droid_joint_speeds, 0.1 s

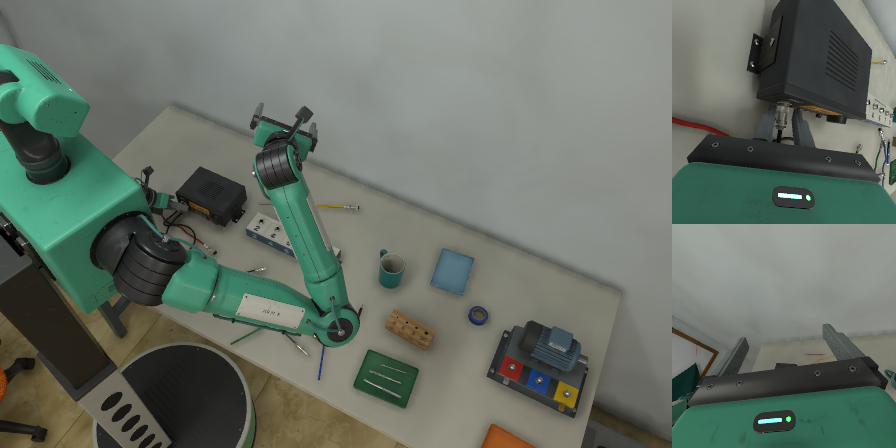R joints 45 38 -4 140 -113 84 41, 496 -180 1518, 71 63 -31, 54 -77 -34, 110. L joints -1 53 -54 99 -14 -23 -70, 420 299 846, 63 -26 -74, 23 -84 49, 25. Torso joints 915. Base. Camera -119 -868 2388, 44 39 -81, 68 -74 2

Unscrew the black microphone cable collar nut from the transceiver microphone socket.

[0.01, 0.00, 0.00, 0.00, 0.00, 0.00, 0.01, 0.00, 0.61, -0.41, -0.59, 0.15, 0.39, -2.18, -1.06, 0.78, 0.000, 0.000, 0.000, 0.00]
